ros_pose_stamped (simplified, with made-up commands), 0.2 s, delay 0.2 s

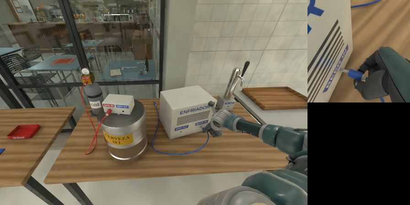R 288 -669 54, 53 15 -84, -36 -85 -39, 0, tips 13 43 121, 16 57 124, 7 45 62, -10 43 56, -22 42 51. Base. Head -44 36. Camera 110 -69 667, 58 -56 -59, -70 -72 -1
pose: {position: {x: 0.2884, y: -0.6685, z: 0.0537}, orientation: {x: -0.929, y: 0.235, z: -0.248, w: 0.145}}
gripper: {position: 0.0000}
thumb: {thumb_x: 0.0131, thumb_y: 0.0434, thumb_z: 0.1209}
index: {index_x: 0.0160, index_y: 0.0574, index_z: 0.1244}
middle: {middle_x: 0.0067, middle_y: 0.0448, middle_z: 0.0622}
ring: {ring_x: -0.0105, ring_y: 0.0432, ring_z: 0.0560}
little: {little_x: -0.0219, little_y: 0.0416, little_z: 0.0512}
base: {forward: 0.0000, left: 0.0000, turn_left: 0.000}
head: {pan: -0.770, tilt: 0.623}

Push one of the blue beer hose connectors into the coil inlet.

pose: {position: {x: 0.2872, y: -0.6669, z: 0.0575}, orientation: {x: -0.929, y: 0.225, z: -0.256, w: 0.145}}
thumb: {thumb_x: 0.0130, thumb_y: 0.0413, thumb_z: 0.1210}
index: {index_x: 0.0158, index_y: 0.0577, index_z: 0.1238}
middle: {middle_x: 0.0066, middle_y: 0.0443, middle_z: 0.0630}
ring: {ring_x: -0.0107, ring_y: 0.0435, ring_z: 0.0556}
little: {little_x: -0.0214, little_y: 0.0416, little_z: 0.0513}
base: {forward: 0.0006, left: -0.0004, turn_left: 0.003}
